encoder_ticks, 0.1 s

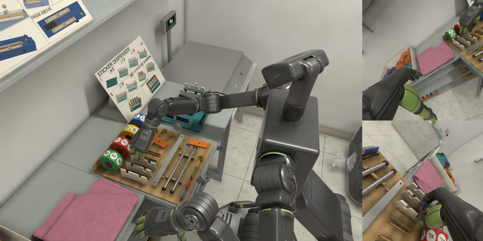R joints 63 5 -53 77 61 -74 -35, 545 88 864, 25 -2 -97, 9 100 0, 16, tips 15 32 125, 24 63 126, 7 63 126, -9 40 66, -21 39 59. L joints 140 107 -100 126 -91 95 -161, 311 440 1019, -1 0 -100, -100 0 1, 96, tips 15 12 123, 21 -106 124, 4 -106 125, -13 -107 122, -28 -104 102. Torso joints 328. Base. Camera 147 783 1792, 23 -70 -68, -95 -31 0
2767,2106,1447,2921,2739,1205,1655,16,15,32,125,24,63,126,7,63,126,-9,40,66,-21,39,59,3646,3262,913,3476,1012,3133,217,96,15,12,123,21,-106,124,4,-106,125,-13,-107,122,-28,-104,102,328,0,0,2048

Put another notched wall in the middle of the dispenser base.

2759,2107,1445,2921,2735,1215,1651,16,15,31,125,24,62,126,7,63,125,-9,40,66,-22,40,59,3646,3262,913,3476,1012,3132,217,96,15,12,123,21,-106,124,4,-106,125,-13,-107,122,-28,-104,102,328,0,0,2048
